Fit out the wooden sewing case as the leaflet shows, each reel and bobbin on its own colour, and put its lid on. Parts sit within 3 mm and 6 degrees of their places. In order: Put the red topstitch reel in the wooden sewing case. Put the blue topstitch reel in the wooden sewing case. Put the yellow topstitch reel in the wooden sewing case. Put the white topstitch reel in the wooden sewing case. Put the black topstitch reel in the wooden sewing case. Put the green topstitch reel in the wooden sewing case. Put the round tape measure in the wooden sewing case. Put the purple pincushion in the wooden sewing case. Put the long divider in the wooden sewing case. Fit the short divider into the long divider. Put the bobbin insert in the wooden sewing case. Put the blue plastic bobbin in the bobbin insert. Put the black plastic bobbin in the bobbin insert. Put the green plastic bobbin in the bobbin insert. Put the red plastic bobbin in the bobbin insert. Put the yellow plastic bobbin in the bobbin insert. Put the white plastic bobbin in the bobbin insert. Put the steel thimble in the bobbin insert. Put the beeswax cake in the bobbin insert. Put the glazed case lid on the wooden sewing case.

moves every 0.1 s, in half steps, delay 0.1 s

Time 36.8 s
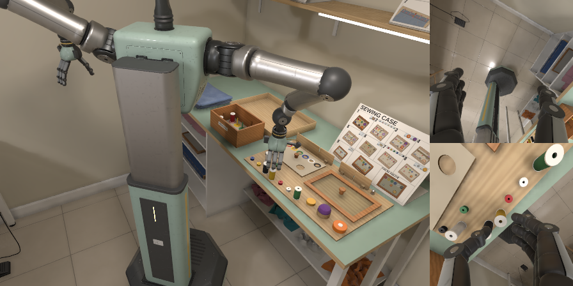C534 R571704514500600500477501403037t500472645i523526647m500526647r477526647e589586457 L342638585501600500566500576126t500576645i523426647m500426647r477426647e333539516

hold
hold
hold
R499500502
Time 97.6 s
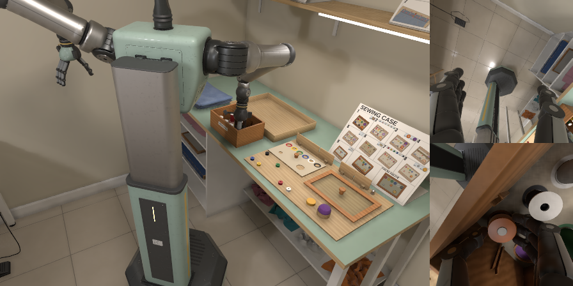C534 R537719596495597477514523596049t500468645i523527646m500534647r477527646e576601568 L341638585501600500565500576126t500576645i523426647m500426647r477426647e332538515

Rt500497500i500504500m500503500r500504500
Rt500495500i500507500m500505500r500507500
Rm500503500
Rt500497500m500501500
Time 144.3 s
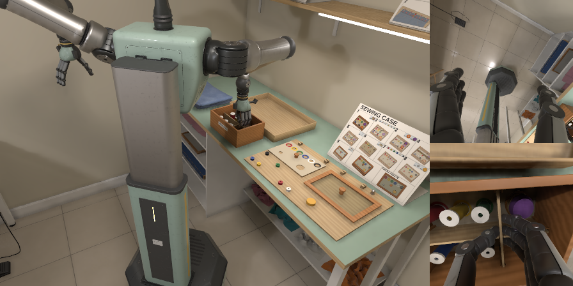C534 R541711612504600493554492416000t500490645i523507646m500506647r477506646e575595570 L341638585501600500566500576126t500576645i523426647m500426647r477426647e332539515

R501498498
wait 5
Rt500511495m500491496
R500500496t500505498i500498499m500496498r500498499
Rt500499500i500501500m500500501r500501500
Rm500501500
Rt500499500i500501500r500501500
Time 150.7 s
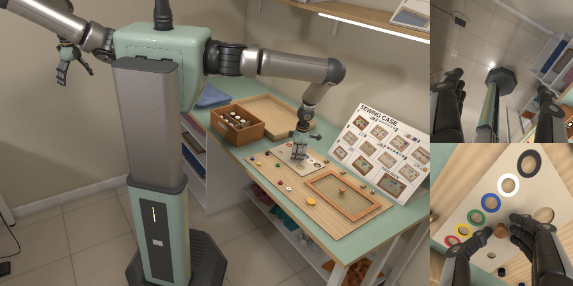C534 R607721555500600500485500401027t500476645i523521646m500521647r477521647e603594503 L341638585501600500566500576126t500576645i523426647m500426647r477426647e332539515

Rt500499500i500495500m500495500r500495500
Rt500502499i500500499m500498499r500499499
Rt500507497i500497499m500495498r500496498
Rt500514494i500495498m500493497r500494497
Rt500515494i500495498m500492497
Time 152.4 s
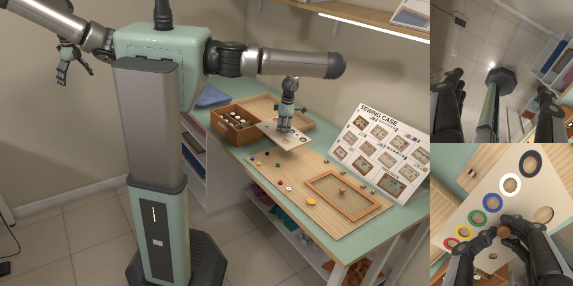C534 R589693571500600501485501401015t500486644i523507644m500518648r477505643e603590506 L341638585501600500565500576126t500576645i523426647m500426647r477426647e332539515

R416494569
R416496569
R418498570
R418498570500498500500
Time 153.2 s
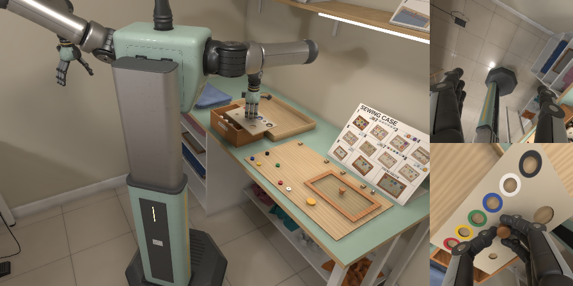C534 R550693605500600500486500401015t500486644i523506644m500518647r477505643e592591549 L341638585501600499565500576126t500576645i523426647m500426647r477426647e332539515

R428498561
R444498545
R463498529
R485496511
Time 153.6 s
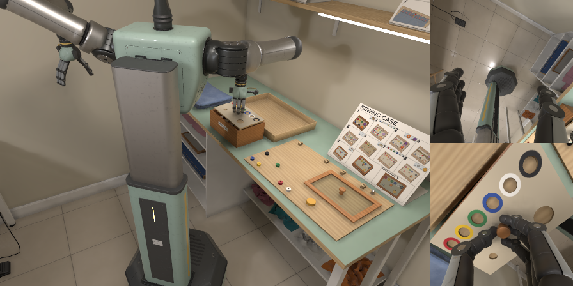C534 R536693617500600500486500401015t500486644i523506643m500518647r477505643e580593565 L341638585501600499566500576126t500576645i523426647m500426647r477426647e332539515

R497496501
hold
hold
hold
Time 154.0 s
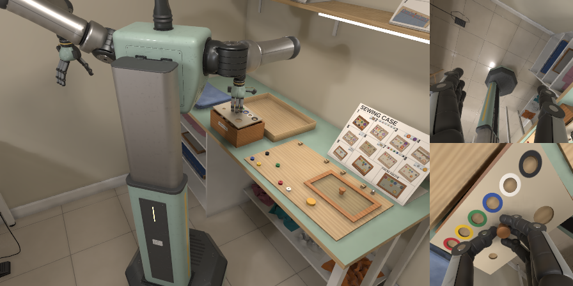C534 R534692618500600500486500401015t500486644i523506643m500518647r477505643e579593567 L341638585501600500565500576126t500576645i523426647m500426647r477426647e332539515

Rt500509497m500483494
R503498497
hold
hold
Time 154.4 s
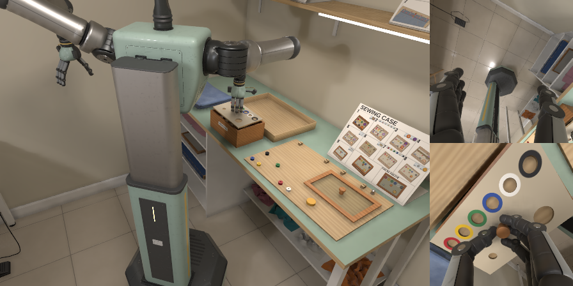C534 R535692618500600500486500401015t500485644i523506643m500517647r477505643e579593566 L341638585501600499565500576126t500576645i523426647m500426647r477426647e332539515

hold
R501502498
R501506498497500501500
R501508498496500500500
R501508498496500500500
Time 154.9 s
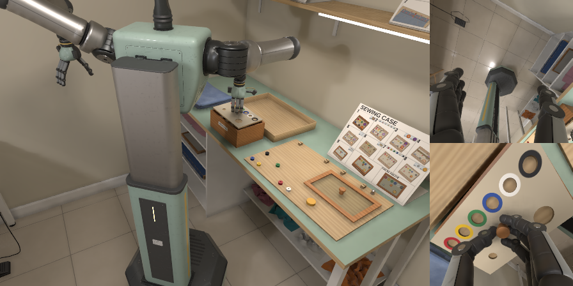C534 R535693618500600499486499401015t500485644i523506643m500517647r477505643e579593567 L341638585501600500565500576126t500576645i523426647m500426647r477426647e332539515

R501508498496500500500
R501508498
R501508498
R501510498500500500500
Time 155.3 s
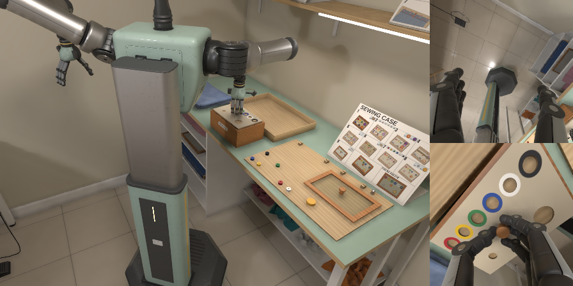C534 R535695618499600496486496401015t500485644i523506643m500517647r477505643e577595568 L341638585501600499565500576126t500576645i523426647m500426647r477426647e332539515

R501510498
R501508498
R501508496
R501510496
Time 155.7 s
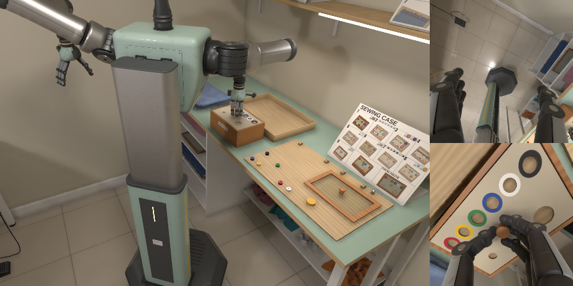C534 R534698618500600496486496401015t500485644i523506643m500517647r477505643e576596569 L341638585501600500565500576126t500576645i523426647m500426647r477426647e332539515

R503508499
R501508498
R501508498
R501510498
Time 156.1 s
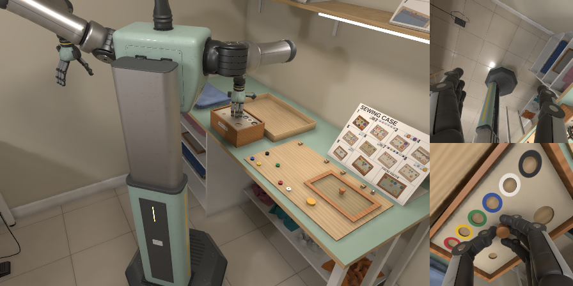C534 R535701618500600496486496401015t500485644i523506643m500517647r477505643e576597569 L341638585501600500565500576126t500576645i523426647m500426647r477426647e332539515

R501510498
R501508496
R501508496
R501508498
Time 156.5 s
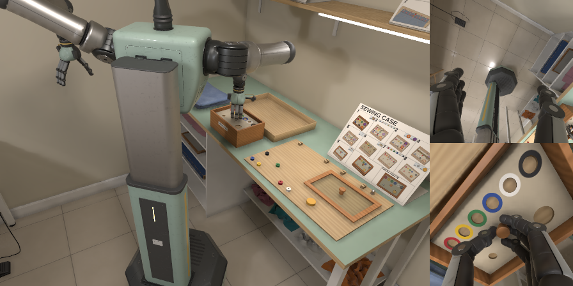C534 R535703618500600496486496401015t500485644i523506643m500517647r477505643e575599569 L341638585501600499565500576126t500576645i523426647m500426647r477426647e332539515

R501508498
hold
R501498498
hold
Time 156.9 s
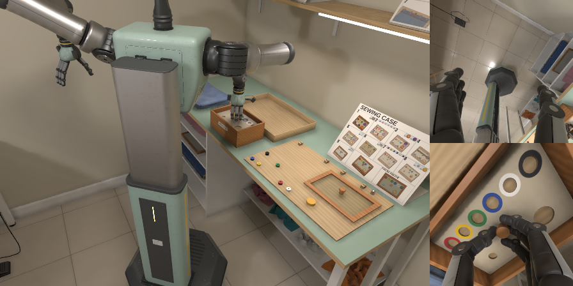C534 R534705618500600496486496401015t500485644i523506643m500517647r477505643e575600569 L341638585501600500565500576126t500576645i523426647m500426647r477426647e332539515

Rm500483493
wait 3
R502498494t500508497m500485494
R501498492t500503499m500494498
R501498492t500499500m500501500
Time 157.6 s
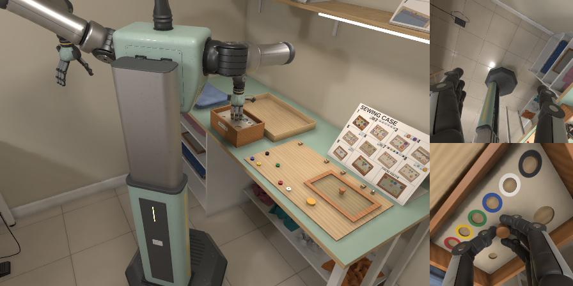C534 R535705618500600496486496401015t500485644i523506643m500517647r477505643e575600569 L341638585501600499566500576126t500576645i523426647m500426647r477426647e332539515

Ri500501500r500501500
Ri500502500m500501500r500502500
Rt500499500m500501500
Rt500498499i500503500m500502499r500503500
Rt500494499i500509501m500506499r500509501
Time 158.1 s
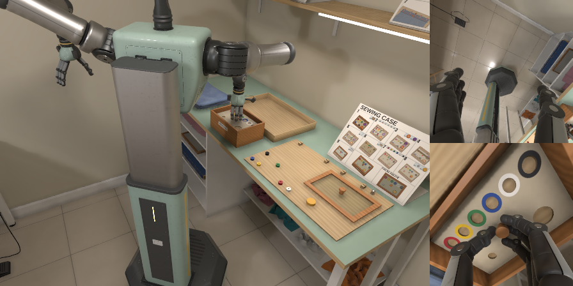C534 R534705617500600496486496401019t500483645i523507643m500519648r477506643e575600569 L341638585501600500565500576126t500576645i523426647m500426647r477426647e332539515

Rt500491500i500512502r500513502
Rt500491501i500512503m500503500r500513503
Rt500496501i500508502r500510502
R501496498i500505501
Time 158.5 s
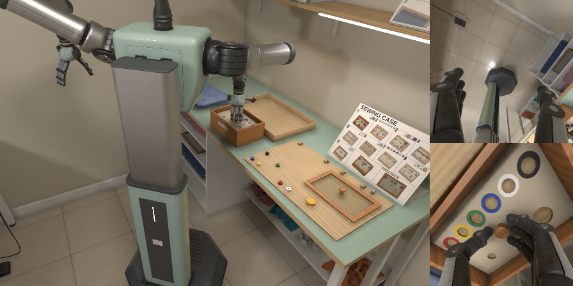C534 R534705617500600496486496401031t500475644i523519646m500524647r477518646e575600569 L341638585501600500565500576126t500576645i523426647m500426647r477426647e332539515

R501480498
R501462496t500501501m500499500
R505452487t500502499i500499500m500498499r500499500
R509456471500502500500t500506499i500497500m500496499r500497500
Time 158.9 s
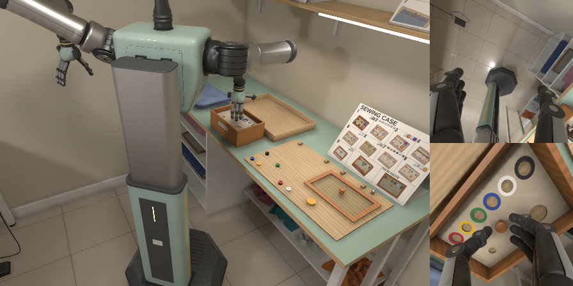C534 R535699617500600496486496401031t500475645i523522646m500523647r477522646e576598568 L341638585501600499566500576126t500576645i523426647m500426647r477426647e332539515

R516466446500512500500t500501500i500500501m500499500r500500501e534478468
R519478428499522502500m500501500e539476459
R519490432499530502500i500502500r500502500e534484460
R515494444500536500500e529496462
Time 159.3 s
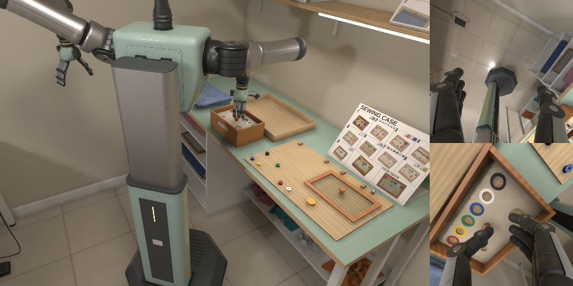C534 R537693607499600497477496403027t500477645i523522647m500521646r477522647e584592561 L341638585501600499565500576126t500576645i523426647m500426647r477426647e332539515

R511496453500538500500e523500468
R512496457500538500500e521504467
R512498457500536500500e522504465
R511500455500536500500
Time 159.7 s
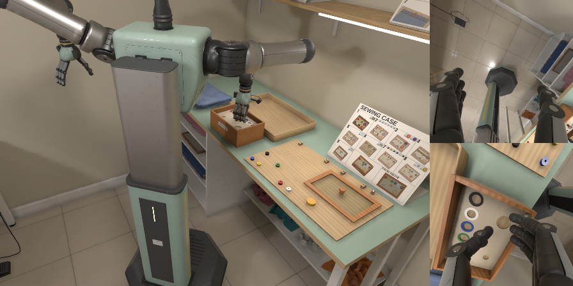C534 R540692596499600497451497413029t500476645i523523646m500522646r477523646e590592552 L341638585501600500565500576126t500576645i523426647m500426647r477426647e332539515

R512498456500538500500
R512498457500538500500
R511500455500538500500
R510498457500536500500
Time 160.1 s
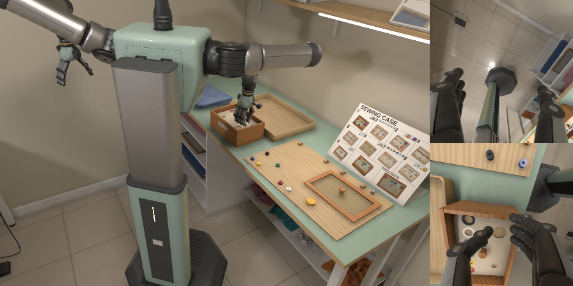C534 R543692586498600498426497433029t500476645i523523646m500523646r477523646e595593544 L341638585501600500565500576126t500576645i523426647m500426647r477426647e332539515

R512498457500536500500
R512500457500536500500
R512502456500538500500
R512504457500538500500
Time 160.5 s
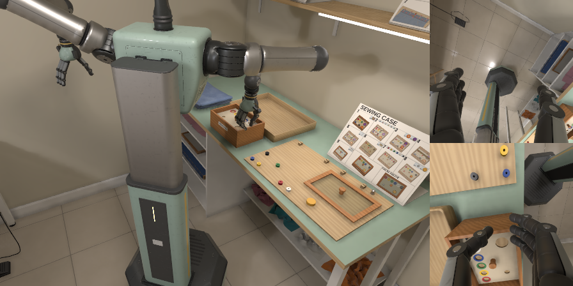C534 R545693577498600499410497456029t500476645i523523646m500523646r477523646e598594535 L341638585501600500565500576126t500576645i523426647m500426647r477426647e332539515

R509504459500536500500
R510506457500536500500
R512508457500538500500
R511510459499538497500
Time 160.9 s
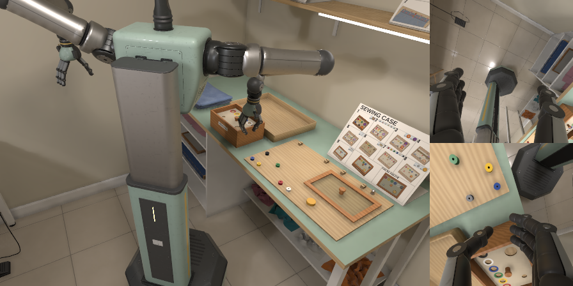C534 R548694568497600500401498483029t500476645i523523646m500523646r477523646e601594526 L341638585501600499566500576126t500576645i523426647m500426647r477426647e332539515

R509512459499536497500e507498471
R509514459500536500500e505496465
R508520460500536500500e507506460
R510530457500536500500
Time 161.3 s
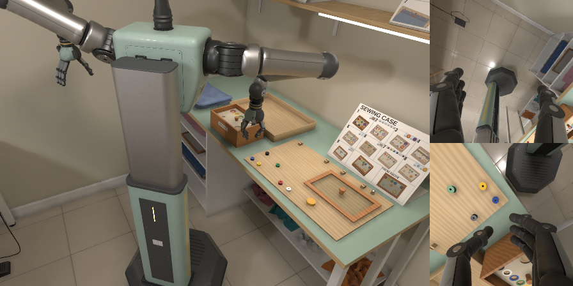C534 R550697560499600500400498508029t500476645i523523646m500523646r477523646e602594518 L341638585501600500566500576126t500576645i523426647m500426647r477426647e332539515

R512548457500530500500
R510560461500522500500
R505556474500512500500
R502542488
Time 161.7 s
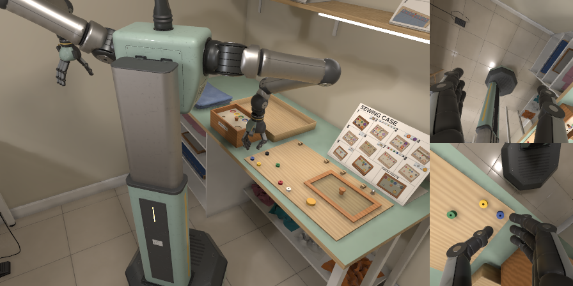C534 R552708551499600500405499531029t500476645i523523646m500523646r477523646e603598511 L341638585501600500565500576126t500576645i523426647m500426647r477426647e332539515

R501522496
hold
hold
hold
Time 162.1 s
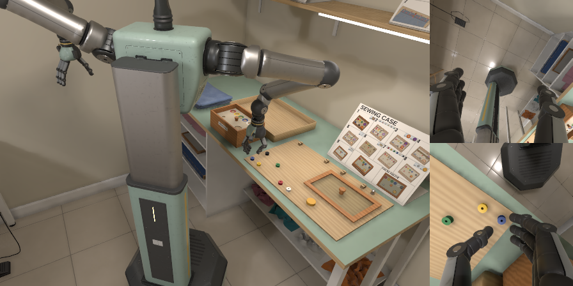C534 R552713551499600500405499532029t500476645i523523646m500523646r477523646e602600511 L341638585501600499565500576126t500576645i523426647m500426647r477426647e332539515

hold
R500512500
R499526502501500498500
R500536500
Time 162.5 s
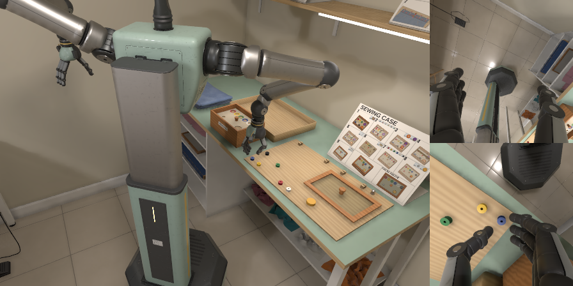C534 R552714551499600500405499532029t500476645i523523646m500523646r477523646e602600511 L341638585501600500566500576126t500576645i523426647m500426647r477426647e332539515

R500540500
R499532497
R499520497
hold
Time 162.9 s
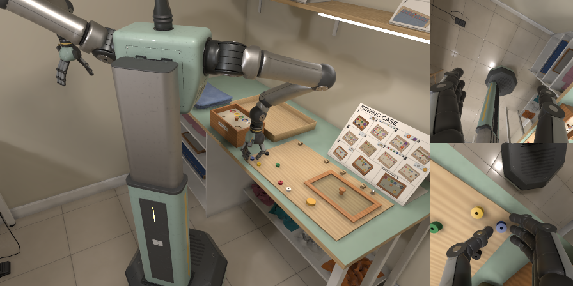C534 R552722551499600500405499532029t500476645i523523646m500523646r477523646e601604515 L341638585501600499565500576126t500576645i523426647m500426647r477426647e332539515

R501502498
hold
Rt500504500i500497500m500497500r500497500
Rt500505500i500496500m500494500r500496500
Rt500505500i500496500m500496500r500496500
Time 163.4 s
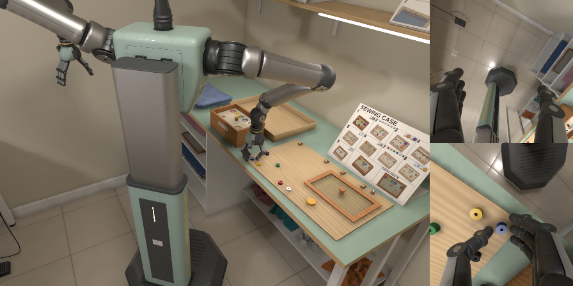C534 R552723551500600501405499532027t500477645i523522646m500522646r477522646e601605515 L341638585501600500566500576126t500576645i523426647m500426647r477426647e332539515

Rt500505500i500496500m500496500r500496500
Rt500505500i500496500m500496500r500496500
Ri500496500m500496500r500496500
Rt500501500i500499500m500501500r500499500
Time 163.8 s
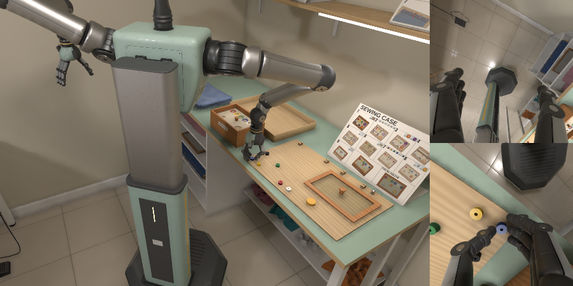C534 R552723551500600501405499532018t500482645i523517646m500517647r477517646e601605515 L341638585501600500566500576126t500576645i523426647m500426647r477426647e332539515

Rt500503499m500499500
R501488498m500498499
R499468497t500504499i500499500m500496499r500499500
R499444502
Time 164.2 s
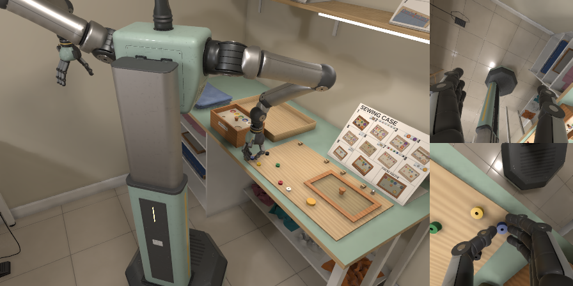C534 R552721551499600501405499532018t500483645i523516646m500518647r477516646e601604514 L341638585501600499565500576126t500576645i523426647m500426647r477426647e332539515

R498422510
R497416525m500495499e505468504
R496422544e503472527
R496434567500502500500
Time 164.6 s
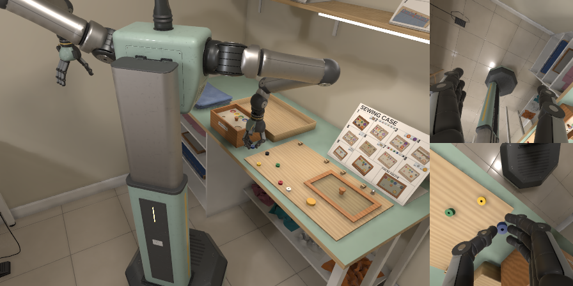C534 R552705555499600501405499532017t500484645i523515646m500518647r477515646e602598512 L341638584501600500565500576126t500576645i523426647m500426647r477426647e332539515

R494448585500504500500
R491464597498506499500
R491478603498506499500
R492488606500504500500e472496590
